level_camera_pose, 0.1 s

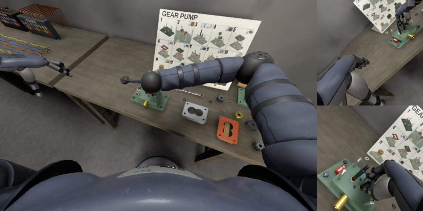R -32 460 376, -3 100 7, 11 -7 99, 3, tips 15 37 124, 25 56 126, 7 54 124, -10 43 56, -22 42 51. L -391 312 290, 0 100 0, -52 0 -86, 96, tips 15 12 123, 21 -106 124, 4 -106 125, -13 -107 122, -28 -104 102. Base. Head 1 58. Camera 1405, 0 85 52, 100 0 0
R492615344497600507511493599003t500500500i500500500m500500500r500500500l500500500 L402578323500600500448500414096t500500500i500500500m500500500r500500500l500500500 B500500500 E500500

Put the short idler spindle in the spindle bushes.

R492616344497600507511493599000t503507498i498492497l501499501
